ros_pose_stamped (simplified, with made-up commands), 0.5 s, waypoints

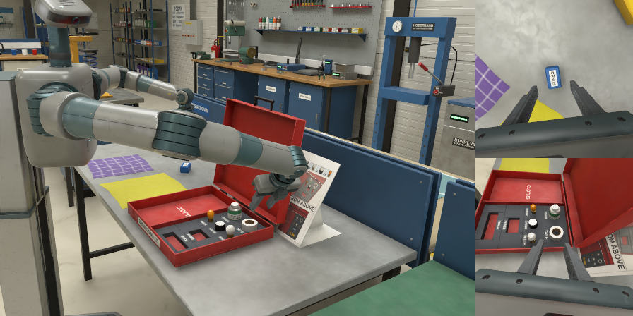R 653 -222 974, -15 64 -76, 97 23 0, 47. L 451 541 927, 0 -1 -100, 96 -27 0, 76. Base. Camera 377 -1386 1513, 16 94 -31, 99 -16 2
right_pose: {position: {x: 0.6525, y: -0.2225, z: 0.9736}, orientation: {x: -0.582, y: -0.734, z: -0.217, w: 0.275}}
right_gripper: {position: 0.0467}
left_pose: {position: {x: 0.4506, y: 0.5405, z: 0.9267}, orientation: {x: 0.797, y: 0.604, z: -0.002, w: 0.002}}
left_gripper: {position: 0.0757}
base: {forward: 0.0000, left: 0.0000, turn_left: 0.000}

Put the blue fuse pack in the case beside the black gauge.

right_pose: {position: {x: 0.6527, y: -0.2226, z: 0.9735}, orientation: {x: -0.582, y: -0.734, z: -0.217, w: 0.275}}
left_pose: {position: {x: 0.4521, y: 0.5450, z: 0.8939}, orientation: {x: 0.794, y: 0.608, z: 0.001, w: 0.001}}
